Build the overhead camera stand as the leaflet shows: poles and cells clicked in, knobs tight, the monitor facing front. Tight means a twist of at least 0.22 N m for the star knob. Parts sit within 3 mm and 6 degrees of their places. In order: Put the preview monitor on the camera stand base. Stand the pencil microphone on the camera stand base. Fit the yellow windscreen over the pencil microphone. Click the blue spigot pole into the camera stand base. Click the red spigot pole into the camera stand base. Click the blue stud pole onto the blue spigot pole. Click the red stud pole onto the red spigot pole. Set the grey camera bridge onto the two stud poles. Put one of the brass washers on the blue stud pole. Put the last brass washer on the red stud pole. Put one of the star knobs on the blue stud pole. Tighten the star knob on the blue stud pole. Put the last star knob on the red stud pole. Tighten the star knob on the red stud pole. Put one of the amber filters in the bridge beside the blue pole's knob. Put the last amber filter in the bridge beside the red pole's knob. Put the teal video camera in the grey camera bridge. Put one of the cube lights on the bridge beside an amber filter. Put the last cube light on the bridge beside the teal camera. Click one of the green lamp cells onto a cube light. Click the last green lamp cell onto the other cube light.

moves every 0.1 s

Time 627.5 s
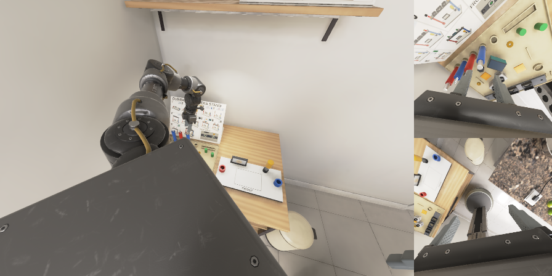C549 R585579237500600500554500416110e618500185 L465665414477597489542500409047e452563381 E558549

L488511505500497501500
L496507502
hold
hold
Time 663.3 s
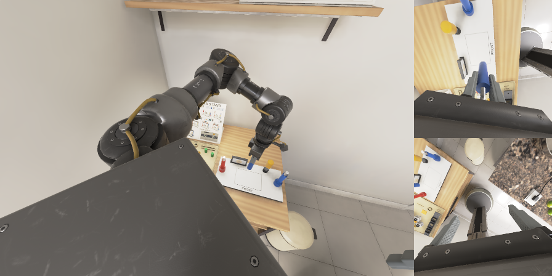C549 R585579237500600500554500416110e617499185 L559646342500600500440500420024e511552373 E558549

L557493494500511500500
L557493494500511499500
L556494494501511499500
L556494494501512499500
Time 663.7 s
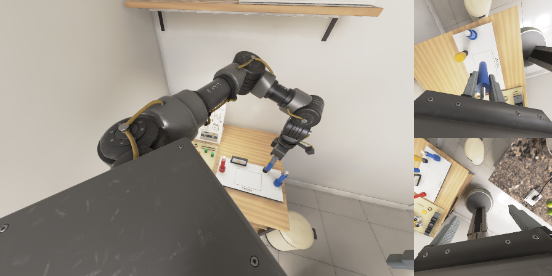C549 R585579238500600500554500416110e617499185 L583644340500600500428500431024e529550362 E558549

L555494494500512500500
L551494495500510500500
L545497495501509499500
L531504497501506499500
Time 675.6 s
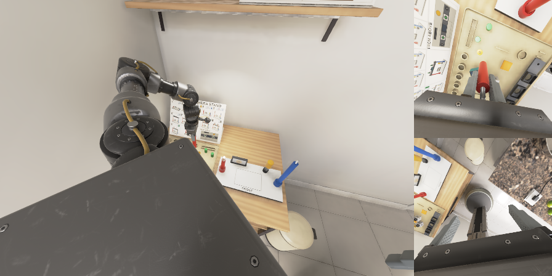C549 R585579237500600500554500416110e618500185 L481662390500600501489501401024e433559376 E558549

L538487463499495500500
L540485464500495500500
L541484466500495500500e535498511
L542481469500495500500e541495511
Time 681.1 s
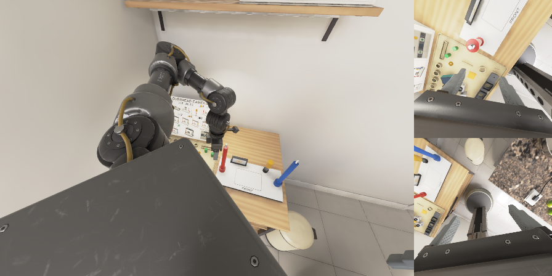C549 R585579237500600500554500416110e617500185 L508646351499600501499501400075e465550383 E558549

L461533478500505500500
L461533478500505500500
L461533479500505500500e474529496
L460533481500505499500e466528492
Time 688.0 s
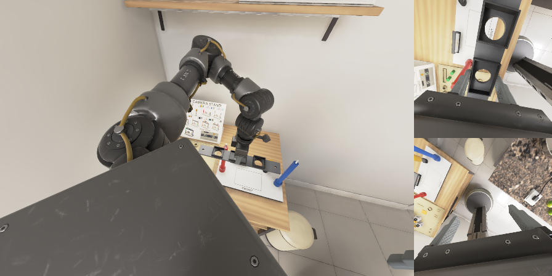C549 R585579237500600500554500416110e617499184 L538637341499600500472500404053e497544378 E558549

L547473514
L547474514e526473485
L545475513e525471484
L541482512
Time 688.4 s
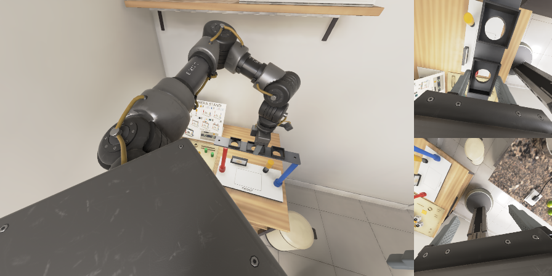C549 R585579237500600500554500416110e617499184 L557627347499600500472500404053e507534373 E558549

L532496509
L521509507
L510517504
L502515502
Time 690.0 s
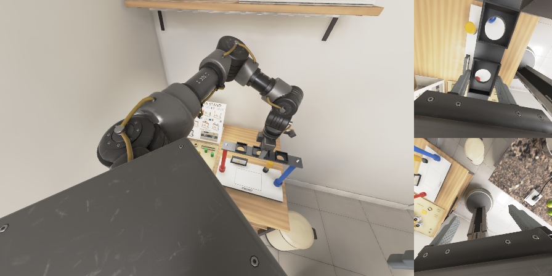C549 R585579237500600500554500416110e617499184 L565641349499600500472500404053e516543370 E558549

L500505500
hold
hold
hold
L499500500500500501514
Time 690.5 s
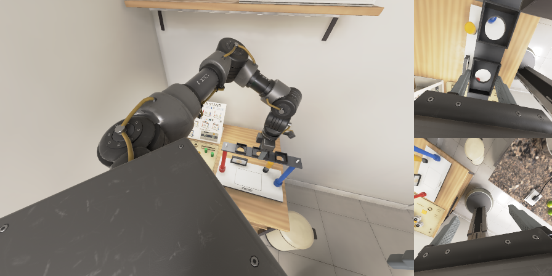C549 R585579237500600500554500416110e617499184 L565642349500600500473500404053e516544370 E558549

hold
hold
L500499500
L500491499
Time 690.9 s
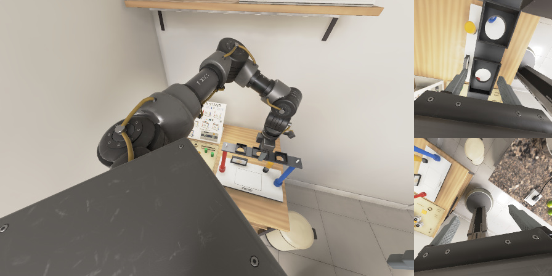C549 R585579237500600500554500416110e617499184 L565642349499600500472500404067e517544370 E558549

L500477499
L499466501500500500481
L496463504e489472501
L489473511500498500500e483480505
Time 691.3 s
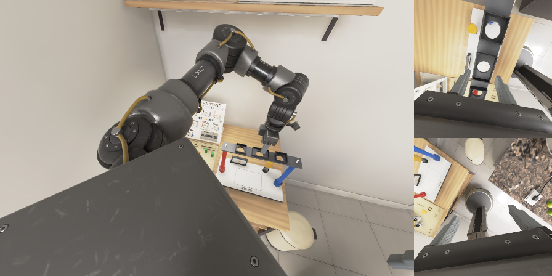C549 R585579238500600500554500416110e617499185 L564629350499600500473500404048e514536370 E558549

L479489523500497500500e476492510
L471503534500496500500
L465511540500495500500
L462513542500495500500
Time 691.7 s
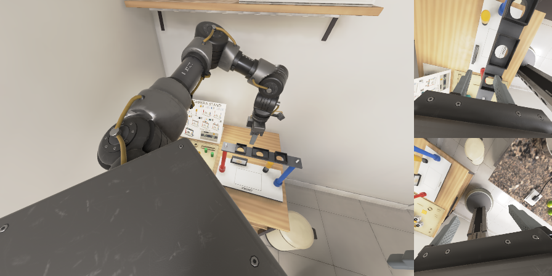C549 R585579237500600500554500416110e617499184 L552630364499600500479500402048e501535376 E558549

L462514542500495500500
L461515540500495500500
L460517537501495500500
L460521533501494500500
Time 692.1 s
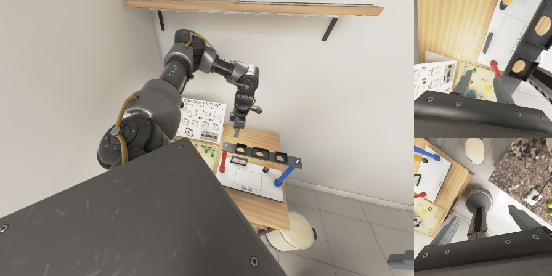C549 R585579237500600500554500416110e617499184 L536637380500600500486500401048e483541381 E558549

L459525530500494500500e465512505
L457529526500494500500e463519504
L457531522500494500500e462523503
L455534517500494500500e462526501
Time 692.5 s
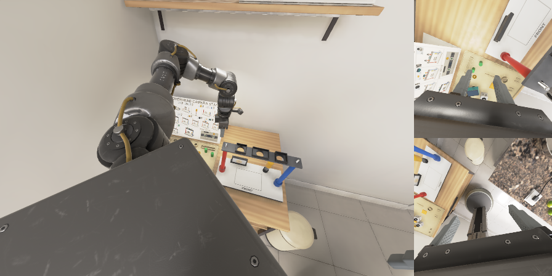C549 R585578237500600500554500416110e617499184 L519649390500600499494499400048e468548383 E558549

Re500499500 L457536512501495500500e464525499
L458537509501495500500
L459538507500495500500
L459539506500495500500
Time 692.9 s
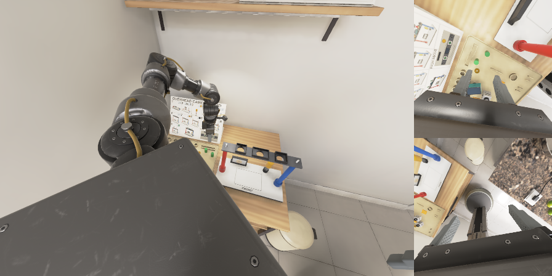C549 R585579237500600500554500416110e617499184 L501665393499600500501500400048e456557382 E558549

L461541505501495499500
L465544505501496499500
L471548504500496500500
L479549503
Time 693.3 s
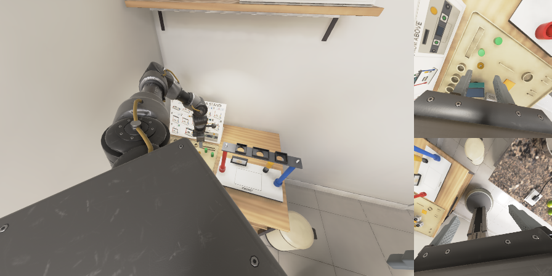C549 R585579237500600500554500416110e617499184 L488684395499600500507500400048e451565381 E558549

L486548502500498500500
L492540501
L497530500
L499518500
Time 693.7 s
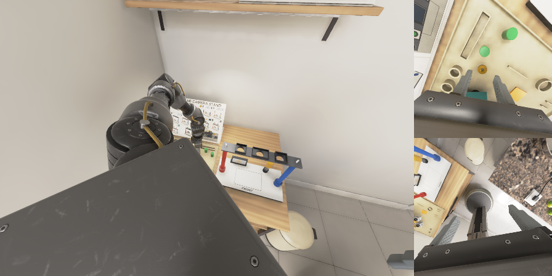C549 R585579237500600500554500416110e617499184 L485699396499600500509500400048e457575380 E558549

L500508499
hold
hold
hold
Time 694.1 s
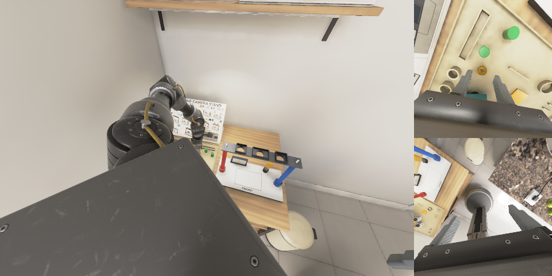C549 R585579237500600500554500416110e617499184 L485700396499600500509500400048e458577380 E558549

L500509501
L500518502500500499500
L500521502
L499517502
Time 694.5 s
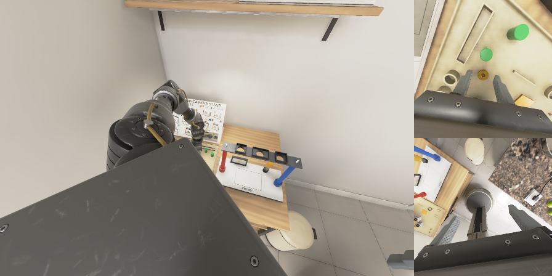C549 R585579237500600500554500416110e617499184 L484707396500600500509500400048e460581379 E558549

L500510500
hold
L500500499
L500500499500500500460
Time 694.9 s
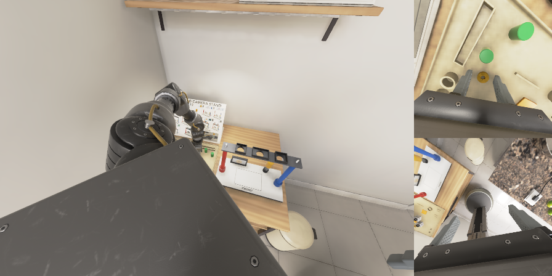C549 R585579237500600500554500416110e617499184 L484708396500600500509500400048e462583378 E558549

L500500500500500500460
L500500500500500500460
hold
hold
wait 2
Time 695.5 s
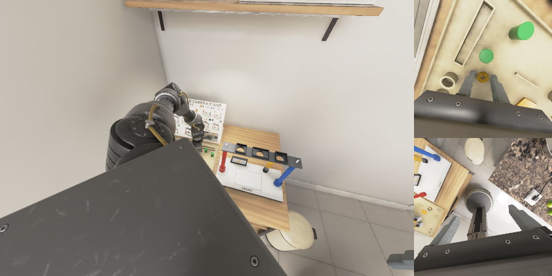C549 R585579237500600500554500416110e617499184 L484708396500600500509500400028e462583378 E558549

L500500500500500500465
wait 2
L500498500
L500492500
L500487500
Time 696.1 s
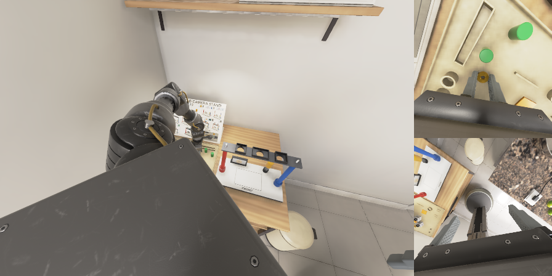C549 R585579237500600500554500416110e617499184 L484707396500600500508500400025e461582378 E558549

L500490500
L500495500
hold
hold
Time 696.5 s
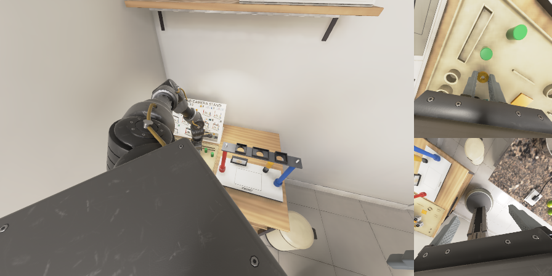C549 R585579237500600500554500416110e617499184 L484704396500600500509500400025e460580379 E558549

hold
L501484500
L502466499
L505452499
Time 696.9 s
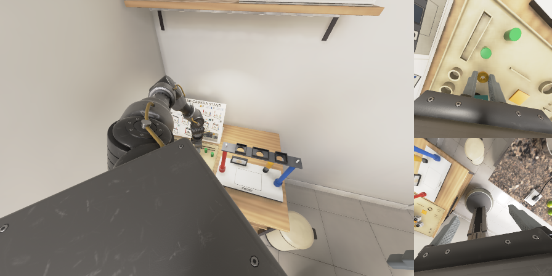C549 R585579237500600500554500416110e617499184 L485698396500600500509500400025e456575379 E558549

L509447497
L516445497
L523447496
L530451494
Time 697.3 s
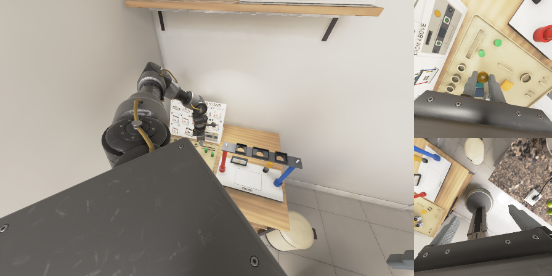C549 R585579238500600500554500416110e617499184 L491677395501600500508500400025e449564380 E558549

L536455493500500501500
L541460492
L544464492
L547468491e537487506
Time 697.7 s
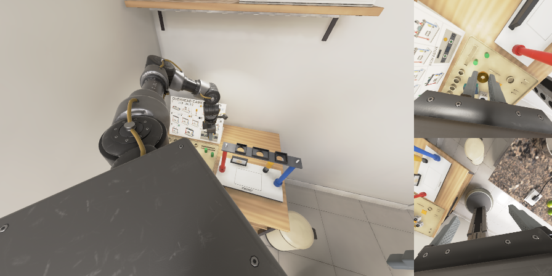C549 R585579237500600500554500416110e617499184 L507660392500600500508500400025e455559382 E558549

L550470490
L551472488
L551474487
L550475485500501500500
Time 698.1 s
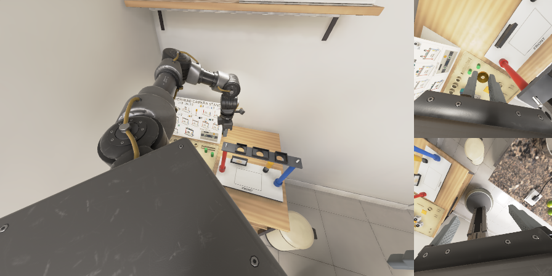C549 R585578237500600500554500416110e617499184 L527648388500600500509500400025e472553383 E558549

L550476483
L549478480e548481492
L549480478e549479489
L549482476e549483486
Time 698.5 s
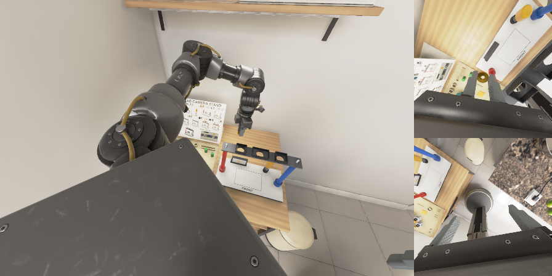C549 R585579237500600500554500416110e617499184 L548639380500600500508500400025e492547380 E558549

L548484473e548484483
L548485471e546486481
L547488469e546489478
L546490467
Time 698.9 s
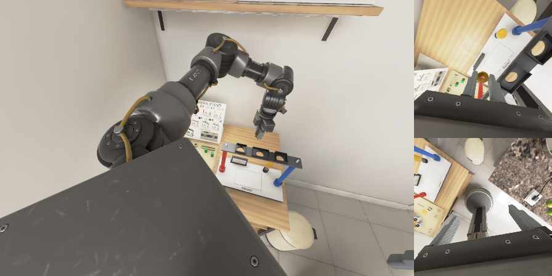C549 R585579237500600500554500416110e617499184 L567633369500600500508500400025e511541373 E558549

L545492466
L544493464
L544494464
L544494463e541495464
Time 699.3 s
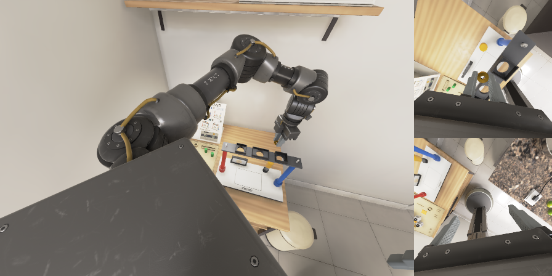C549 R585579237500600500554500416110e617499184 L586630354500600500508500400025e529541361 E558549

L543494463e541492459
L540494466500501499500
L535496470
L524504480
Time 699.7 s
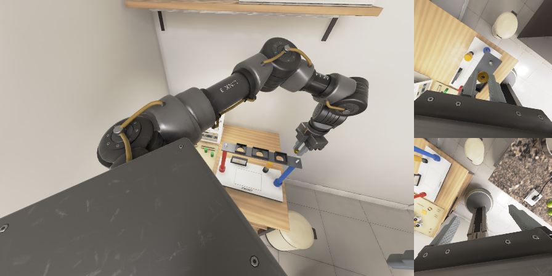C549 R585579238500600500554500416110e617499185 L602628341500600500507500400025e544539345 E558549

L514511489
L506510496
hold
hold
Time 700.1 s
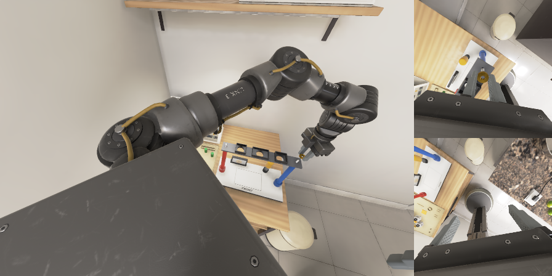C549 R585579237500600500554500416110e617499184 L606631337500600500507500400025e548542340 E558549

hold
hold
L499506500
L499513500500500501500
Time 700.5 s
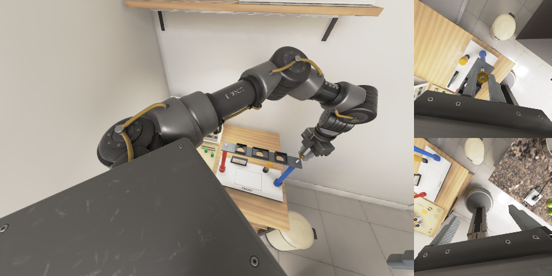C549 R585579238500600500554500416110e617499185 L606632338501600500507500400025e548543341 E558549

L498517501
L499515501
L499514500
L500512499
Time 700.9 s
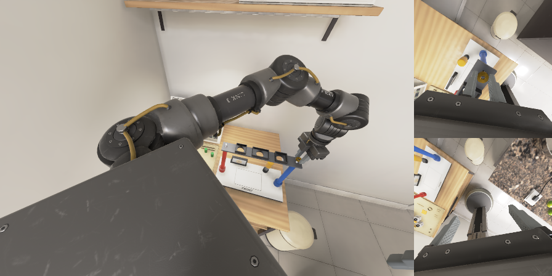C549 R585579237500600500554500416110e617499184 L606638338500600500507500400025e548547340 E558549

L500512499
L500511500
L500507500
hold
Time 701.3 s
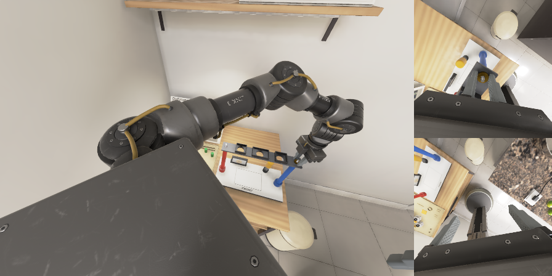C549 R585579237500600500554500416110e617499184 L606642337500600500507500400025e549550340 E558549

hold
L499500500500500500515
hold
hold
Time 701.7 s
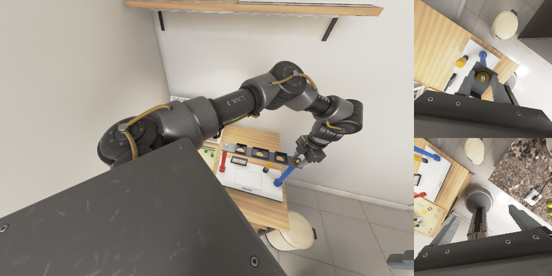C549 R585579237500600500554500416110e617499184 L606643337500600500507500400040e549550340 E558549

hold
L500491500
L500474500
L499458500500500500508
